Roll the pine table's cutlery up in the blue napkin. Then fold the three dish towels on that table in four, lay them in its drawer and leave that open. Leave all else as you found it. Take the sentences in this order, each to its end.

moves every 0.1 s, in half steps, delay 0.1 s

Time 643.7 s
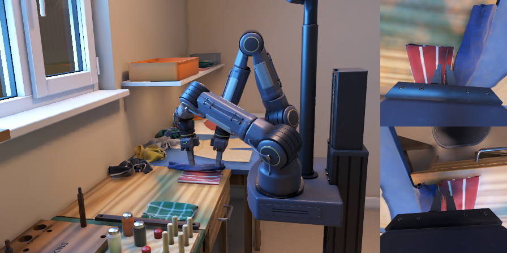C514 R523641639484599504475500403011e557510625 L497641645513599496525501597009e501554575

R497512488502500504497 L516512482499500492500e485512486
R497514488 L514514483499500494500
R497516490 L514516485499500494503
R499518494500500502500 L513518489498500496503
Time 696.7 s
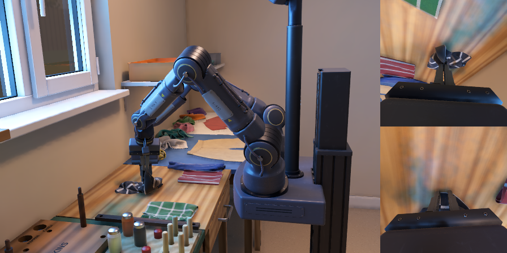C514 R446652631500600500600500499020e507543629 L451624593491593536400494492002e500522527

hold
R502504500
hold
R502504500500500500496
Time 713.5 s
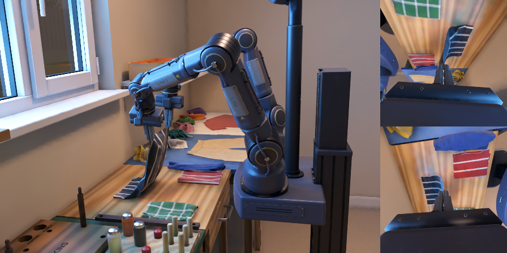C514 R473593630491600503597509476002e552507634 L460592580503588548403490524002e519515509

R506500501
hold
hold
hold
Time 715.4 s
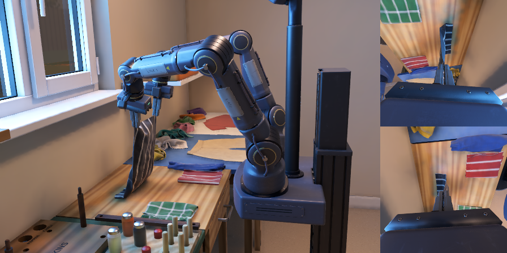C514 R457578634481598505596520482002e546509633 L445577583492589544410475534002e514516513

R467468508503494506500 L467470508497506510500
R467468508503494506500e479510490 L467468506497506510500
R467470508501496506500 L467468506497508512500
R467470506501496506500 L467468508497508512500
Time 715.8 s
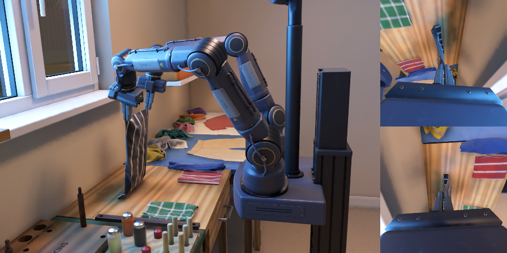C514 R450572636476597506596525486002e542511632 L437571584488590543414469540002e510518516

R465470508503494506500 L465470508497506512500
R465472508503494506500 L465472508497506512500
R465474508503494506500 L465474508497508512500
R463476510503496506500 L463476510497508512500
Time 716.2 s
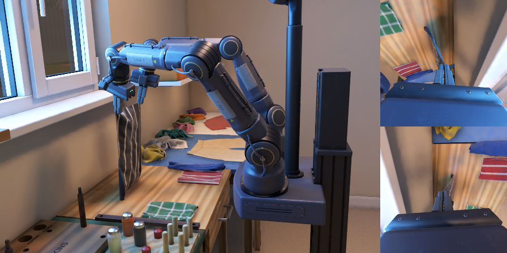C514 R440565638471595508595529492002e537514632 L427564586482589541420462546002e505520520

R461478510503496506500 L461478510497506510500
R461480510501496506500 L459480510497506512500
R459482510503496506500 L459482510497508512500
R459484510503496506500 L459486510497506510500
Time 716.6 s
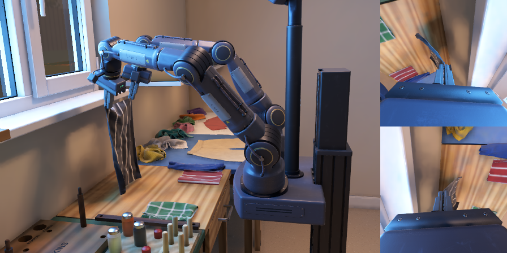C514 R432562640467594509594533494002e529519632 L419560588477589540425458551002e499524526

R461486508503496506500 L461486510497506510500
R467490508501496506500 L469490509497506510500
R477492506 L477492506497504508500
R490494503 L490494503
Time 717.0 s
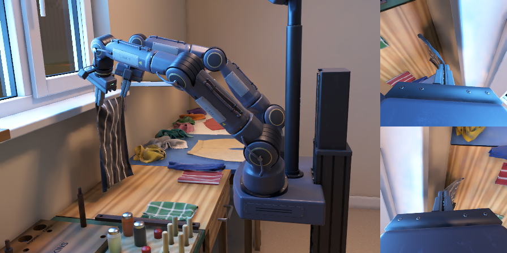C514 R424560641464593509593536497002e522525632 L412559590474588539429455555002e494528531

hold
hold
hold
L502500500
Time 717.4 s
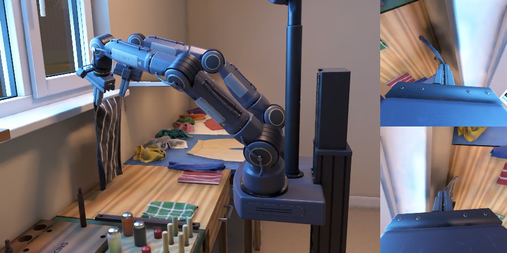C514 R424559641464593509593536497002e521526632 L411558590473588539430455555002e494528532

hold
hold
hold
hold
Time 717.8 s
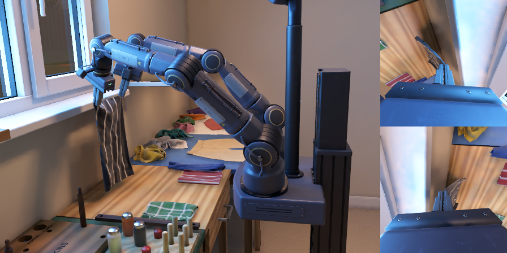C514 R424559641464593509593536497002e521526632 L411558590473588539430455555002e494528532

hold
hold
hold
hold
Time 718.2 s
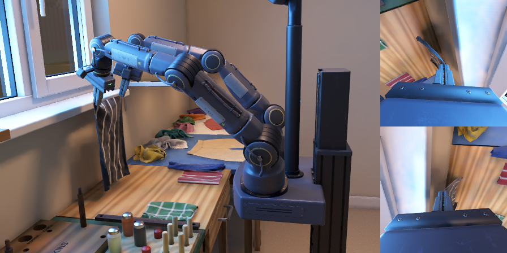C514 R424559641464593509593536497002e521526632 L411558590473588539430455555002e494528532

hold
hold
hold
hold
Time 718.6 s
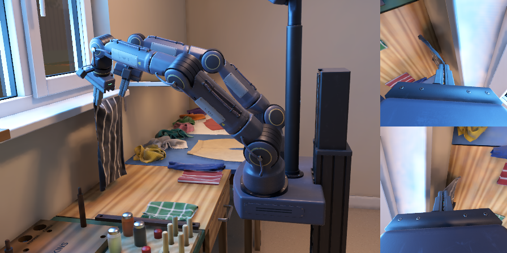C514 R424559641464593509593536497002e521526632 L411558590473588539430455555002e494528532

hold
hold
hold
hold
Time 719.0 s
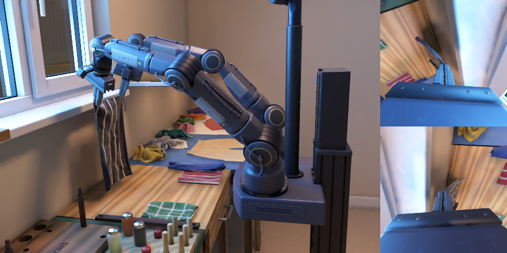C514 R424559641464593509593536497002e521526632 L411558590473588539430455555002e494528532

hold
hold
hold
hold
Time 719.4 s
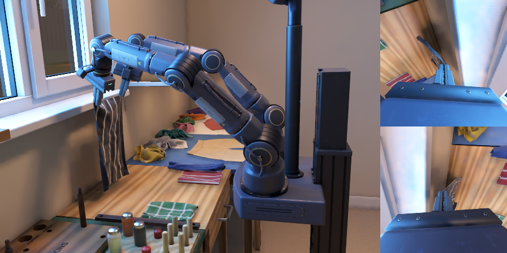C514 R424559641464593509593536497002e521526632 L411558590473588539430455555002e494528532

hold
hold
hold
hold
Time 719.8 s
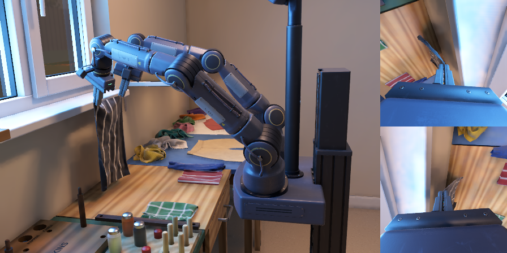C514 R424559641464593509593536497002e521526632 L411558590473588539430455555002e494528532

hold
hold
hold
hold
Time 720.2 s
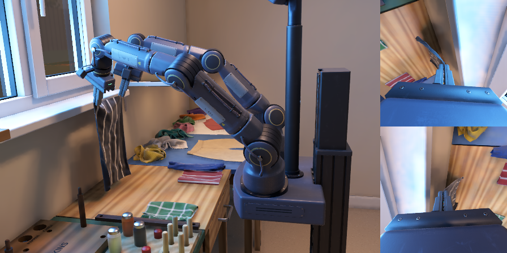C514 R424559641464593509593536497002e521526632 L411558590473588539430455555002e494528532

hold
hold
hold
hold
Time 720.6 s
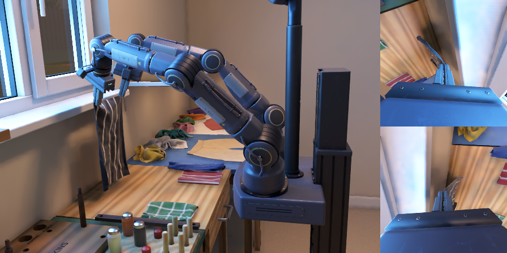C514 R424559641464593509593536497002e521526632 L411558590473588539430455555002e494528532

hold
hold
R502500500 L502498500504500496500
L502498500511500495500
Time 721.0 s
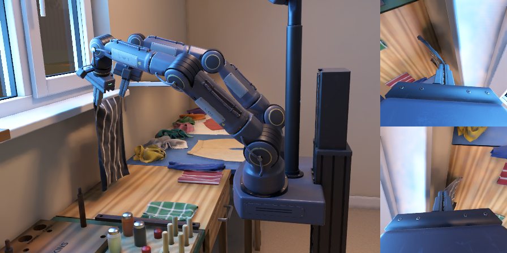C514 R424559641464593509593536497002e521526632 L411558590474588540429455554002e493528532

R502500500500502500500 L500500500517500492500
R502500500498504500500 L502498498521500490500
R502500500498506500500 L502500500521500488500
R502500502498504498500 L502498500521500488500
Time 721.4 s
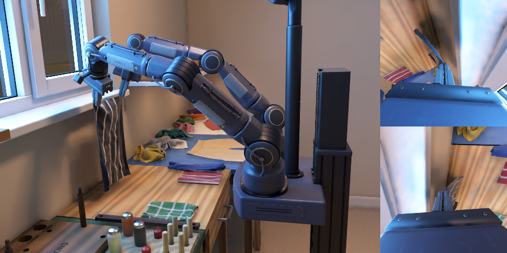C514 R424560641464593509593536495002e520526632 L411559590480583552426453547002e491531528

R502498502498504498500 L502498500521500488500
R502500500498504500500 L500500500523502488500
R504498500498504500500 L502500500523502488500
R504498500498504500500 L502500500521502488500
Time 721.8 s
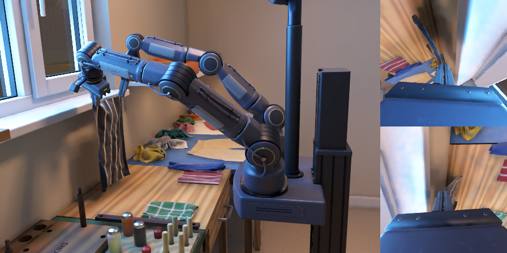C514 R423560641466594509593535491002e519528632 L410559590488575565422453540002e488535524

R502500500498504500500 L502500500521502488500
R502500500498504500500 L500500500521502488500
R502500500 L502498500517502490500
R502500500500502500500 L504500502513502493500
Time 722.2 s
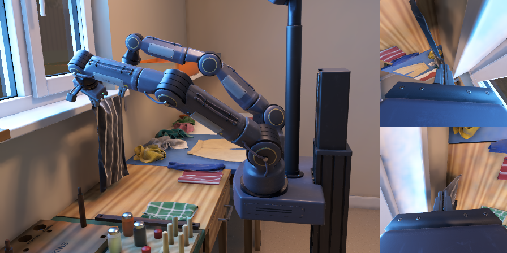C514 R423560641466594509593535488002e518528632 L410559590495565576418454534002e485539521

hold
L502498500502500500500
hold
hold
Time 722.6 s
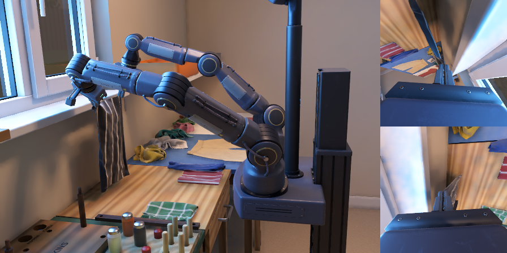C514 R423560641466594509593534488002e518529632 L410559590496563578418454533002e485540520

hold
hold
R506498501 L504498500
L506498501
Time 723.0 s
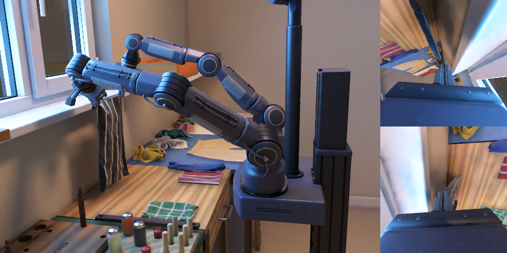C514 R423560641466594509593534488002e518528632 L410559590496563578418454533002e485540520

hold
hold
hold
R504500502
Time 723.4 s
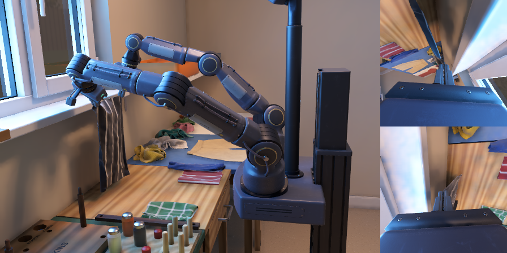C514 R423560641466594509593535488002e518528632 L410559590496563578418454533002e485540520

hold
hold
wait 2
R512498497498502498500 L512498499498498498500
R525496497498502496500 L525496497499498494500
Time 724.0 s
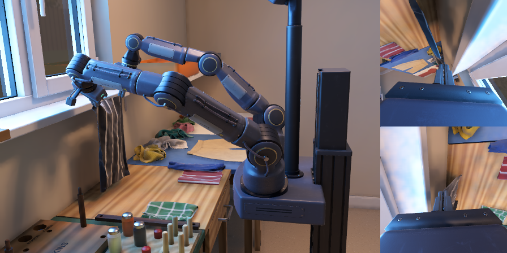C514 R424560641467594509593534488002e519528632 L410559590496563578418454533002e486539520

R537494494496502496500 L537492494497498492500
R547492493497504494500 L545492493495496489500
R551494494497504492500 L549494493495496489500
R549494493497504492500 L549494493495496489500
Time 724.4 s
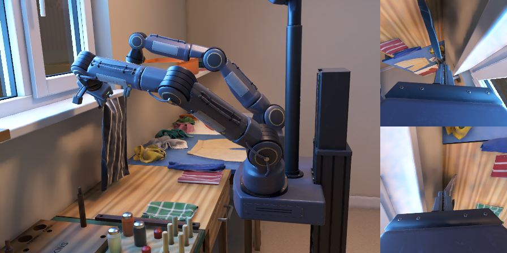C514 R432559640471595507594530485002e526521632 L418558589499565576414461532002e492533515

R547496493497502492500 L549494493495496489500
R549496493497502492500 L549496491495496489500
R549496493497504492500e527482495 L549496491495496487500
R551496494497504490500 L549496491493496487500
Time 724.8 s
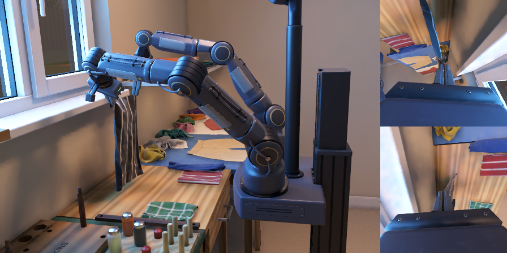C514 R443558638478597506596523481002e533516632 L430557586502568573409471530002e499527511

R549498491497502490500 L549496493493498489500
R549498491497502492500 L549498493495498489500
R549498491495502491500 L549498493495498487500
R549498491497502490500 L549498491495496487500
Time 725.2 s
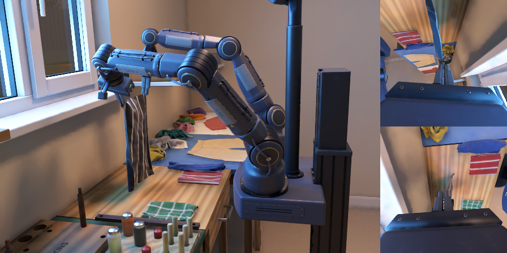C514 R452558636484599504597516480002e540513633 L439557585506570571407479529002e506523508

R547500493497502490500 L549498493493496489500
R549500491497502490500 L549498491493498489500
R549500493497502490500 L549500493493498487500
R549502491497502490500 L549502491493498487500
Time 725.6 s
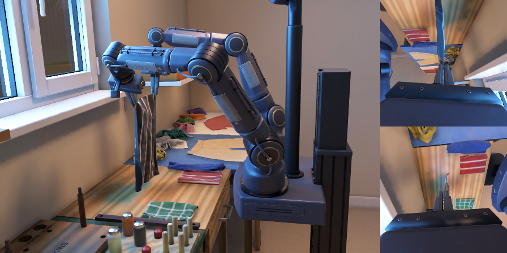C514 R463558634493600501597508478002e546510634 L450557583511573567404490527002e513519507

R549502491497502490500 L549502491493498487500
R549502493497502490500 L549504491495498489500
R549504491497502488500 L549504491495498489500
R549506491497502488500e520494500 L549504491493498487500
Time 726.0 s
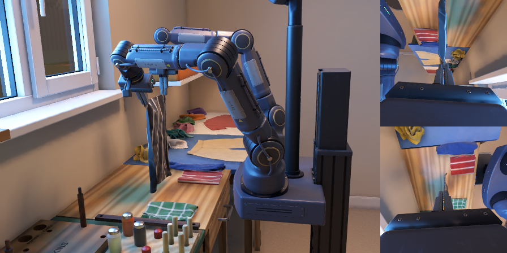C514 R472559632499600500597501476002e551508636 L459558581516574565403498526002e520516506

R547506491497500490500 L549504493493498487500
R547504493497500490500 L547504493493500487500
R541504494497502490500 L539504494493500489500
R526504497499502492500 L527504495497500494500
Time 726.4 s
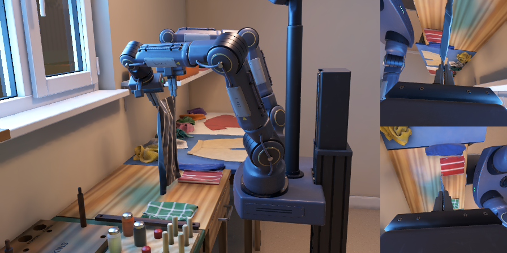C514 R482560630508600498597492476002e556506637 L469559579522576561404508525002e525514505

R514502498 L514502498498500496500
hold
hold
hold
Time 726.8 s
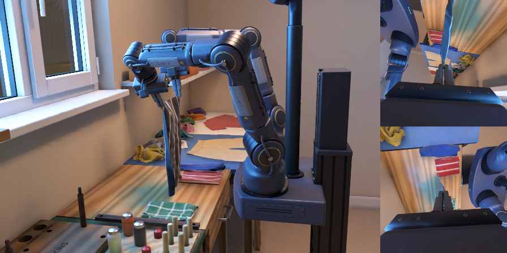C514 R484561630510599497596489475002e557506637 L471560579524576560404511524002e526513505

hold
hold
hold
hold
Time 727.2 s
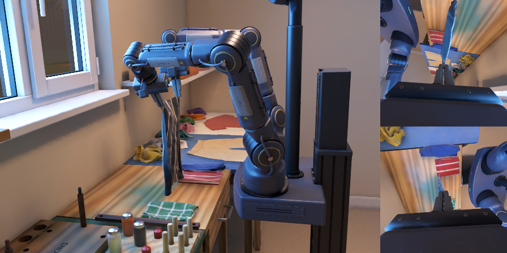C514 R484561630510599497596489475002e557506637 L471560579524576560404511525002e526513505

hold
hold
hold
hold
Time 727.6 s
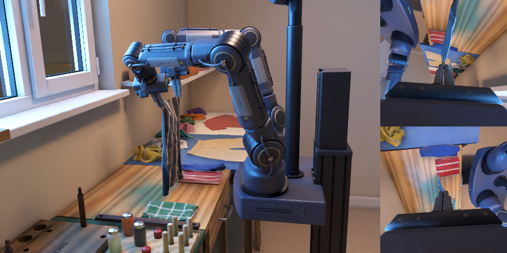C514 R484561630510599497596489475002e557506637 L471560579524576560404511525002e526514505

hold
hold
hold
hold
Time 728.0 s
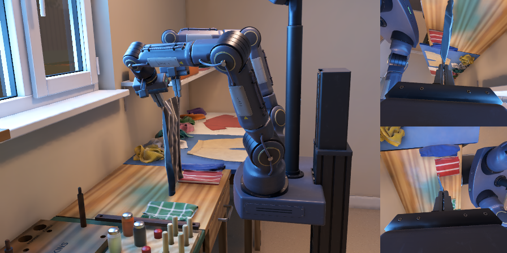C514 R484561630510599497596489475002e557506637 L471560579524576560404511525002e526514505

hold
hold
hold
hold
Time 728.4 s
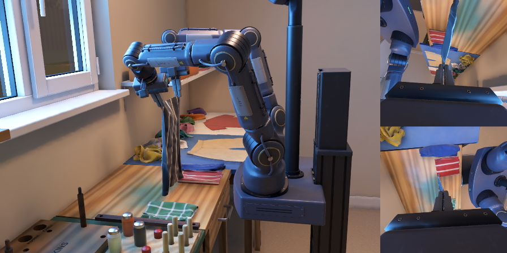C514 R484561630510599497596489475002e557506637 L471560579524576560404511525002e526513505

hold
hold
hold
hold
